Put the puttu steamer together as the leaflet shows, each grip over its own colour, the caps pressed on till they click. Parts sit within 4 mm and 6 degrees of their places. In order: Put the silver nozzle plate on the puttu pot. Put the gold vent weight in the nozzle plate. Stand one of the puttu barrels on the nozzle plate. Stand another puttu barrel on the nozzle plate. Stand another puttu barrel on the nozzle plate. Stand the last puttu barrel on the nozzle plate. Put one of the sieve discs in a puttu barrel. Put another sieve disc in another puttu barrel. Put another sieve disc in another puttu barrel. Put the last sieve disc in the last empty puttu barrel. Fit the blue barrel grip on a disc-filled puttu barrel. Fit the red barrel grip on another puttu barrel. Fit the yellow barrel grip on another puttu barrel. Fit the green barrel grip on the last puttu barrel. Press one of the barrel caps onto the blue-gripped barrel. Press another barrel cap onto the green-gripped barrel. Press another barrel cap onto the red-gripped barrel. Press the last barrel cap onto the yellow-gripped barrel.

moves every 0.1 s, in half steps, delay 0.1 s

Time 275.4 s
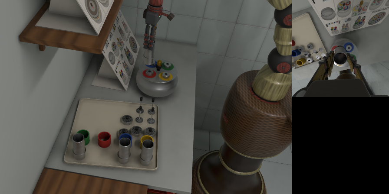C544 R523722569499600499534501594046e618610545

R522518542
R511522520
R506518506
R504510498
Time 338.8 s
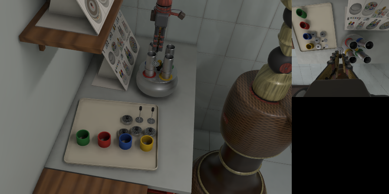C544 R530705543499600500509500600011e629603533

R556464592
R556478596
R552496594
R545506586
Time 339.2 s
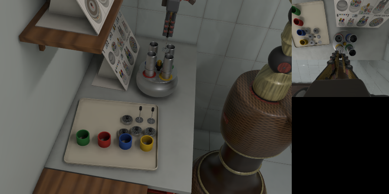C544 R542699563499600500509500600011e640600537

R538510570
R529510554
R519512531
R512514516
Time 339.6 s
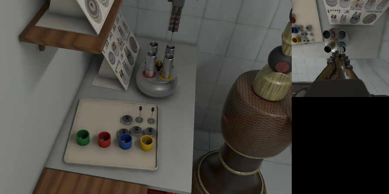C544 R548701577499600500509500600011e643599540

R506508506
R503502499
hold
hold
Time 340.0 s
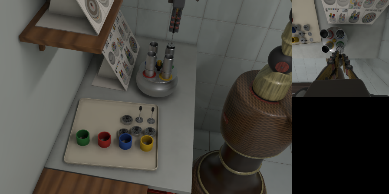C544 R549703578499600501509500600011e642600541

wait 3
R504498498
hold
R502496497
hold
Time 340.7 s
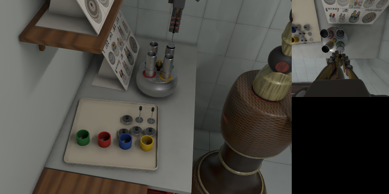C544 R549704578499600501509500600011e642600541

hold
hold
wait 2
R504502500
R506506501497500501500
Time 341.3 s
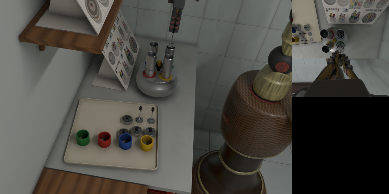C544 R549704578499600501509500600011e642600540

R506510501
R504512500
R503518499
R503524499
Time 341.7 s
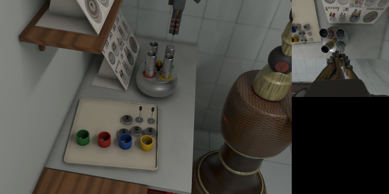C544 R550707578499600499509501600011e642600541

R503536499
R504546498
R504552498
R503550499
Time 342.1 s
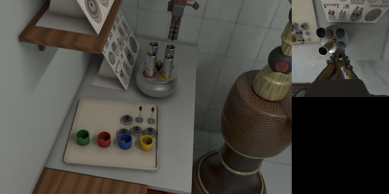C544 R550716578499600499509501600010e639602542

R503544499
R504536498
R504522498
R504512498
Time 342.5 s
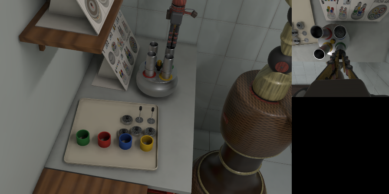C544 R550725578499600499509501600010e636604544

R503504499
hold
hold
hold
R501498498502500501511
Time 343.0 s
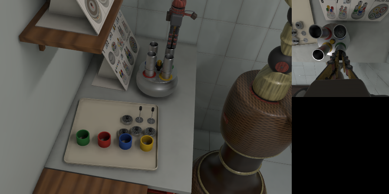C544 R550727578499600499509501600010e635604544

hold
R504496498
hold
hold
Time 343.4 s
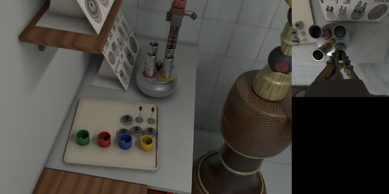C544 R550727578499600500509500600016e635604544

hold
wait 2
R501486494498500499500
R499476486
R492472470499500497500
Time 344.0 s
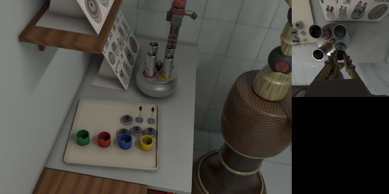C544 R550726578499600499509501600022e635604544

R487478451
R481482432
R476484417500502500510
R475490407
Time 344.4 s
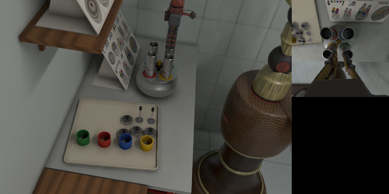C544 R546722569500600499509501600022e635603541

R473500402
R473516402499502502500
R476530406
R479546412
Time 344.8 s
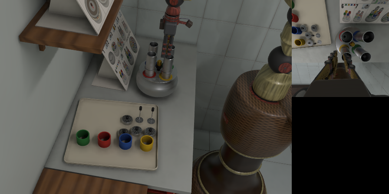C544 R541722551501600500510500600022e633604535

R480558417497502501500
R484566424
R486572428
R488572429499502502500
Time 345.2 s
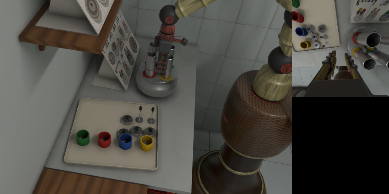C544 R536732532501600500511500599032e624608530

R487572430
R487570435499502502500
R488564440
R492554449
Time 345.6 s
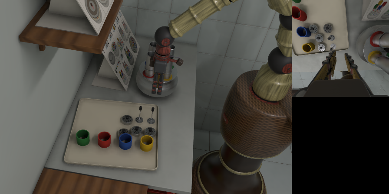C544 R532750515500600500512500599032e614615523

R492542461
R495528476
R500518488
R502508497
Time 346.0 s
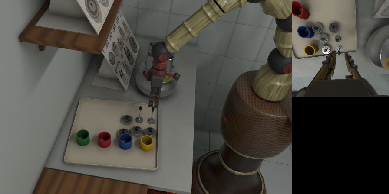C544 R530760506500600500513500599032e608620519

R502502501
hold
hold
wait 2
R501498505
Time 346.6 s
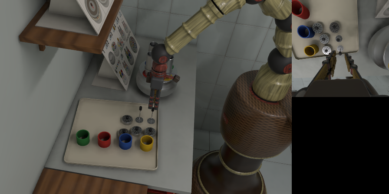C544 R530761505500600499513501599032e608621519

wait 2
R501496503
hold
R501496503500500500492
R502502501
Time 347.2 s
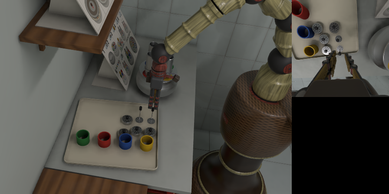C544 R530761505500600499513501599032e607621519

R502510501499502502500
R502518501
R502520501
R502518501500500500487
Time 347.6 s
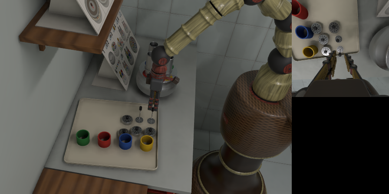C544 R530764505500600499513501599030e606622519

R502512501
R502506501
hold
hold
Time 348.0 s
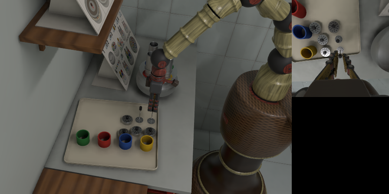C544 R530767505500600499513501599017e605623518

R501496503500500500483
hold
hold
hold
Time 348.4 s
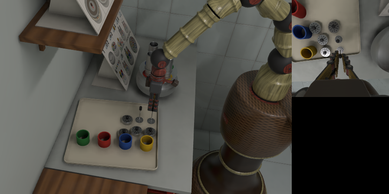C544 R530767505500600499513501599012e604624518

hold
hold
hold
hold
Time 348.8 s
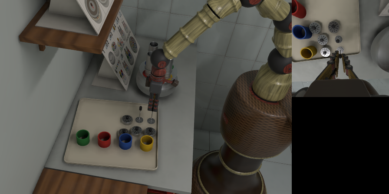C544 R530767505500600500513501599011e604624518

R503482502502500501500
R502466504
R501446510
R499434518
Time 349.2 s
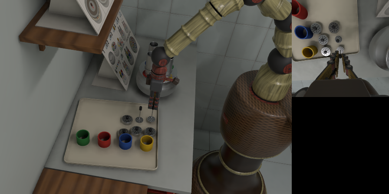C544 R530763505499600500513500599010e606622518

R498420531
R496412544500502500500
R494404552
R495404557500504500500
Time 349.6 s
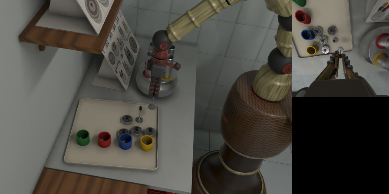C544 R529746512499600500514500599010e614615522

R493406561501504498500
R492406562501504498500
R491408564
R491408564500504500500
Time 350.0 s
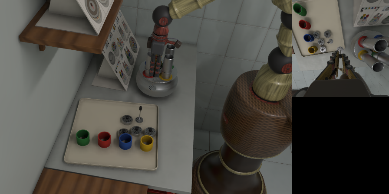C544 R527727525499600500517500599010e621609527

R493408565
R493410565502504501500
R495420569
R496434571501504498500
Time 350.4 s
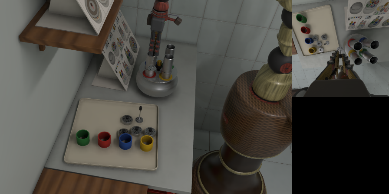C544 R525708539498600500519500598010e626605532

R498456572
R502480570
R503496564
R507504552502502501500
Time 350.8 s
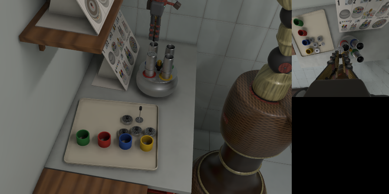C544 R525701554500600500521500598010e626604536

R506510533
R504512516
R502508504
R503504499
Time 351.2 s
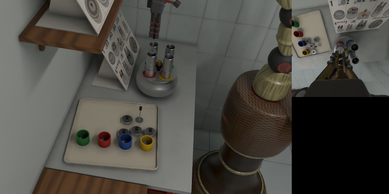C544 R525703560499600500521500598010e626605539

hold
hold
hold
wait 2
R503496495
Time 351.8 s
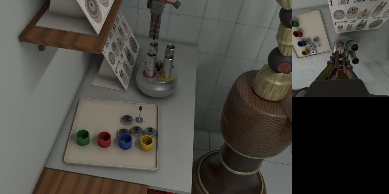C544 R525704560499600500521500598010e625605539

hold
hold
hold
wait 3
R503502499
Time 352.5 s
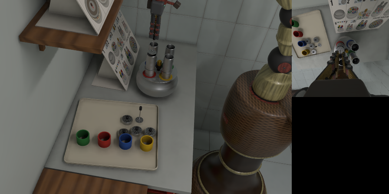C544 R525704560499600500521500598010e626605539

R502508501
R502512501
R503512499
R503516499
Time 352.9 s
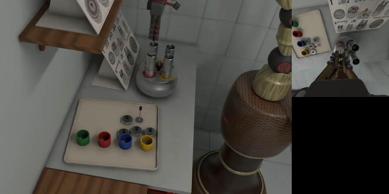C544 R525705560499600500521500598010e625606539

R503524499500500500500
R503536499
R503544499
R503548499
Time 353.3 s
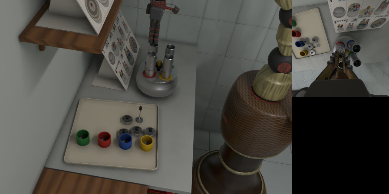C544 R525711560500600500521500598010e623607539

R503550499
R503544499
R503536499
R503524499
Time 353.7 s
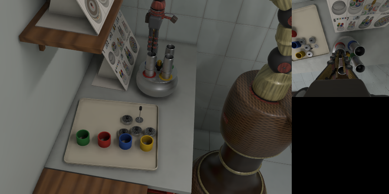C544 R525722560500600500521500598010e620609540

R504516498
R503504499
hold
hold
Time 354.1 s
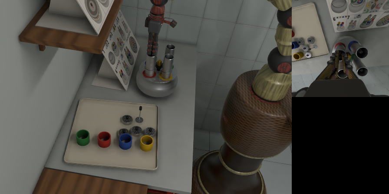C544 R525727560500600500521500598010e618610540

R503496499
R503498499500500500511
hold
hold
hold
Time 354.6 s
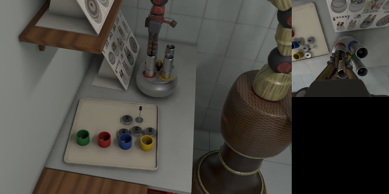C544 R525727560500600500521500598010e618610540

hold
hold
hold
hold
hold
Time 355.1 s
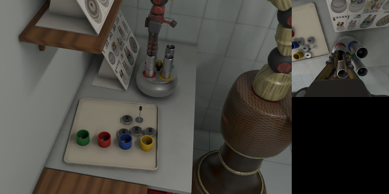C544 R525727560500600500521500598016e618610540

hold
hold
R503496499
hold
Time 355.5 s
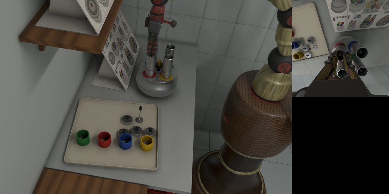C544 R525727560500600500521500598021e618610540

hold
R500488491
R498478480
R494472462499498502500
